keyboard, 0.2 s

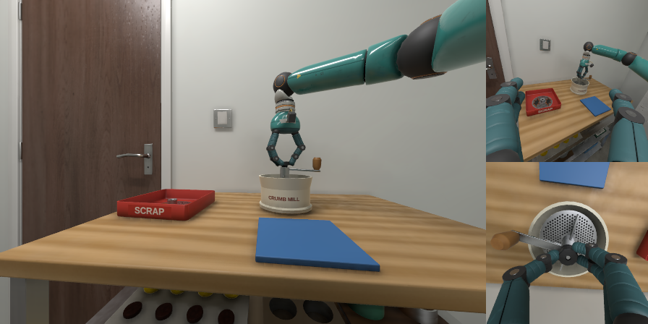R 131 -2 499, 1 100 -1, -100 1 -3, 21, tips 0 -20 144, 12 16 145, -12 21 146. L -308 -177 145, 59 7 81, 81 -8 -58, 126, tips 0 75 145, 12 -74 147, -12 -74 147. Base. Head -25 0. Camera 142, 0 0 100, 100 0 0

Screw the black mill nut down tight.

R> f1 z4 thumb 0 -3 1 index 0 3 1 middle 0 3 0
